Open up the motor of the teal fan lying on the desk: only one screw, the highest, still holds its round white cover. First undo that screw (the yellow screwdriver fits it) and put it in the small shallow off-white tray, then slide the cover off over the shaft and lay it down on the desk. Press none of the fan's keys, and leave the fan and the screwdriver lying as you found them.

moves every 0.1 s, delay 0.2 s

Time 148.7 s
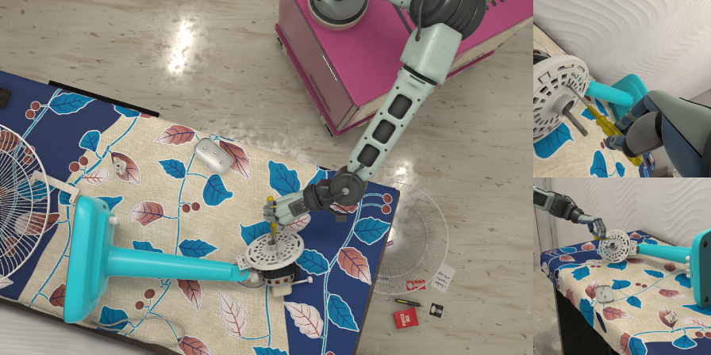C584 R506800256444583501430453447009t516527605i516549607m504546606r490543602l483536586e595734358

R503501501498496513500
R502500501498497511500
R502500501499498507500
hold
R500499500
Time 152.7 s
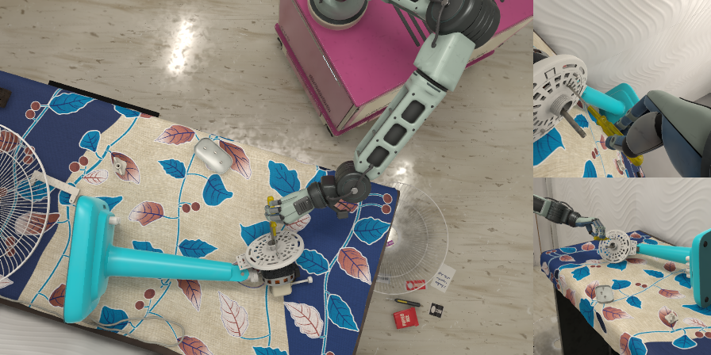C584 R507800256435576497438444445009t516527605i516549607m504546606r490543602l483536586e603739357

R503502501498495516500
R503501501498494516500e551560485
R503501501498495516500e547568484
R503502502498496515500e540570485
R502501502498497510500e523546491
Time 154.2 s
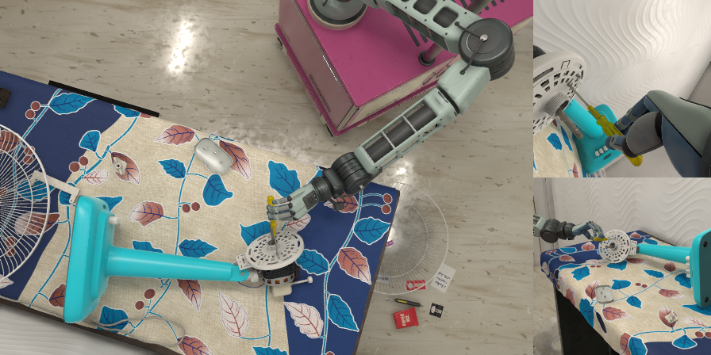C584 R508801256413547484469424443009t516527605i516549607m504546606r490543602l483536586e627766350

R500499500501500500500e474470505
R500500500e472471505
R500500500500499500500e473475504
R501500500499498505500e482487500
R502501500499497510500e496503494
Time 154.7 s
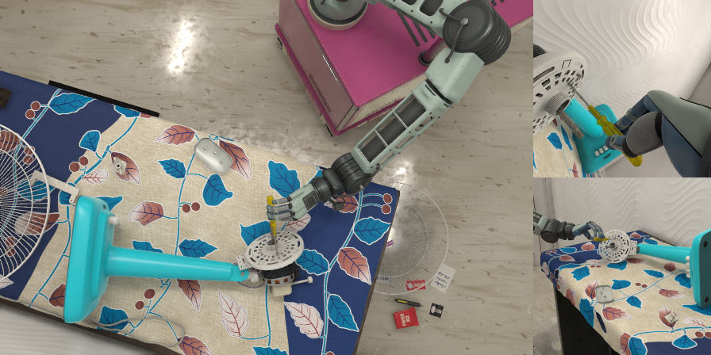C584 R507801256413547485469424443009t516527605i516549607m504546606r490543602l483536586e613750353

R501503500499496512500
R501503500499495512500
R502502499499496509500
hold
R501500499
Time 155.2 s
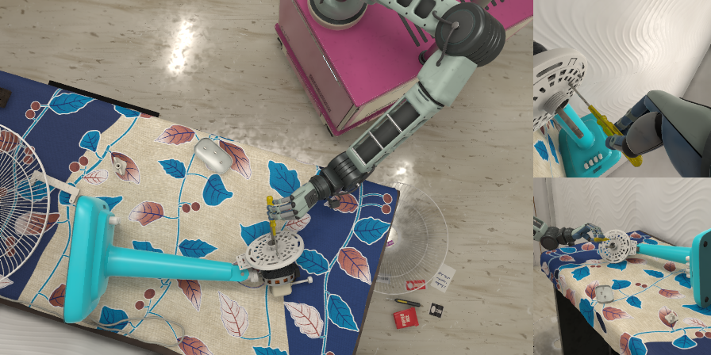C584 R508802256408532478485419443009t516527605i516549607m504546606r490543602l483536586e611751351

hold
hold
hold
hold
hold
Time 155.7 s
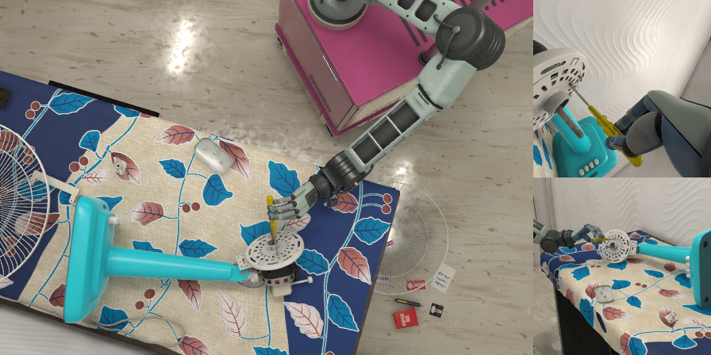C584 R508802256407529477489418444009t516527605i516549607m504546606r490543602l483536586e612752350

hold
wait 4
R501499500
R500499501
R500499502
R500498504
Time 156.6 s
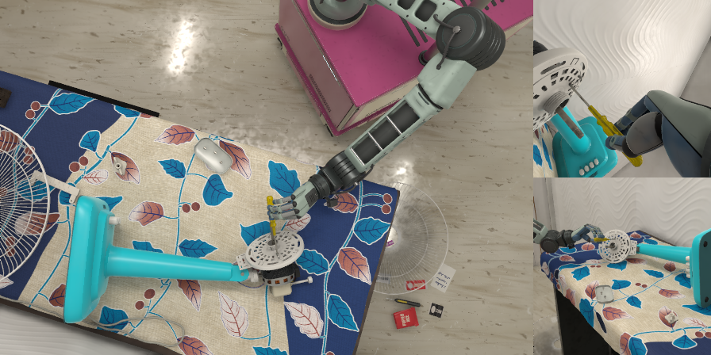C584 R508802256407529477489418444009t516527605i516549607m504546606r490543602l483536586e612752350

R500497507
R499496508
R499497506
hold
hold
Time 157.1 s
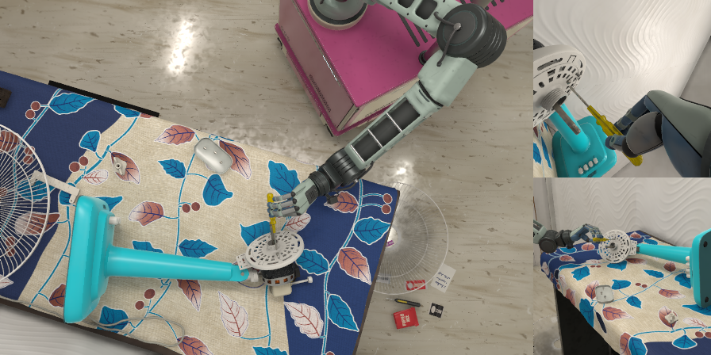C584 R508801258407529477489418443009t516527605i516549607m504546606r490543602l483536586e612750351

hold
R497493510501503489500
R493488518503506479500e482460529
R493487519504507475500
R494489515504507473500
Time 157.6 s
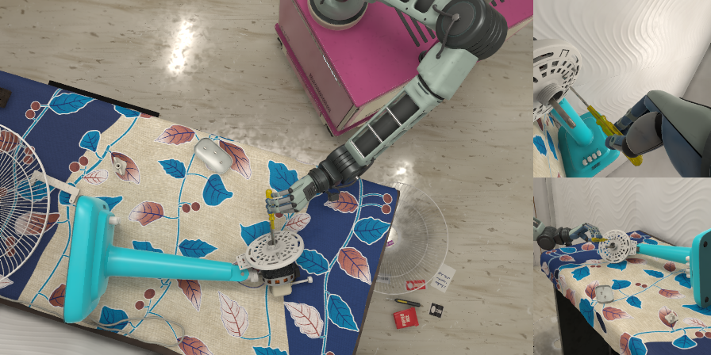C584 R507800260409535479483420443009t516527605i516549607m504546606r490543602l483536586e610746354

R495491510503508472500
R496493506503508473500
R497494503503508473500
R495494504504509473500
R495494504504509473500
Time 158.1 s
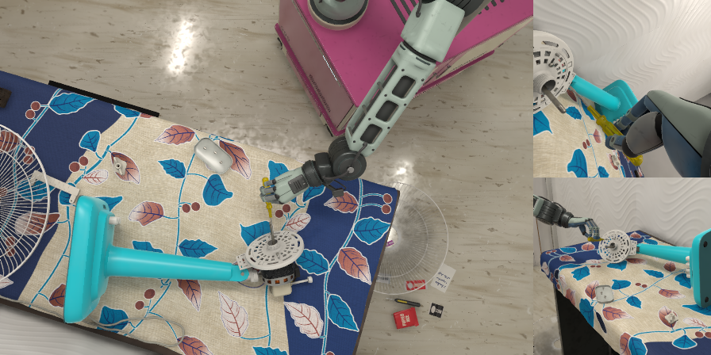C584 R504797268435575494440444444009t516527605i516549607m504546606r490543602l483536586e593726369

R495495504503509474500
R495496504503509474500
R494497505504508473500
R490499504503504474500
R485500502500498477500
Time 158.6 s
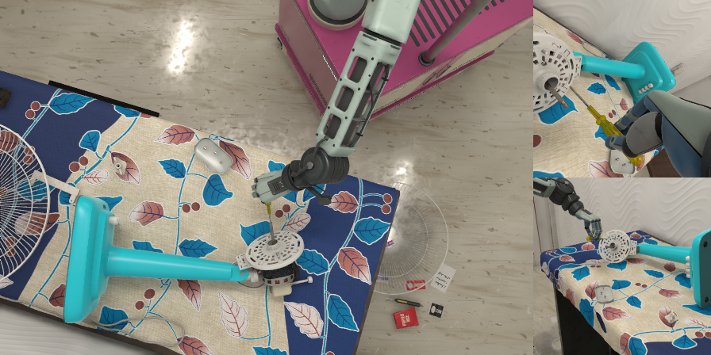C584 R502796270485598510411491455009t516527605i516549607m504546606r490543602l483536586e568718373

R478502499496488485500
R473504496493479494500
R471506495491474499500
R471508494490473500500
R471508494489473501500
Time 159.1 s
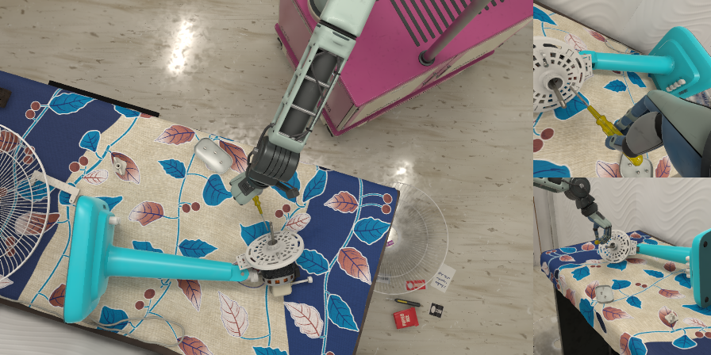C584 R492797269512599507423514438009t516527605i516549607m504546606r490543602l483536586e550717374

R471507495489474501500e460504507
R472507495490475501500e462508504
R472509494490475501500e455512503
R471509494490474501500e446516506
R471509494490473501500e440522507
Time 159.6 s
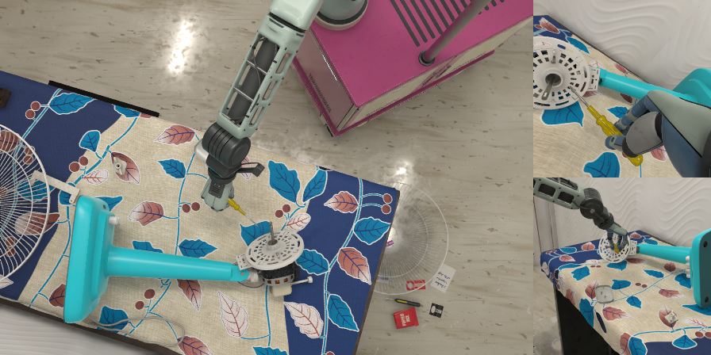C584 R477801264511599494463498407009t516527605i516549607m504546606r490543602l483536586e530719378

R472509494489474500500e440527506
R471510493489473500500
R473513489489474500500
R476518485489477500500
R482525482491483500500
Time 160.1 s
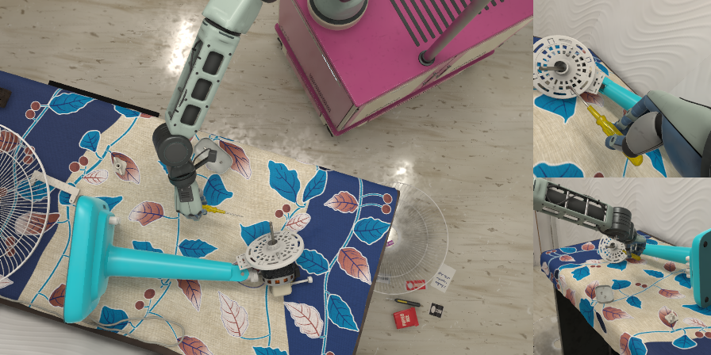C584 R461806260517597481512479403009t516527605i516549607m504546606r490543602l483536586e499731380

R492527481494490501500
R498525482496495500500
R501521485497499500500
R502511492498500500500
R501503497
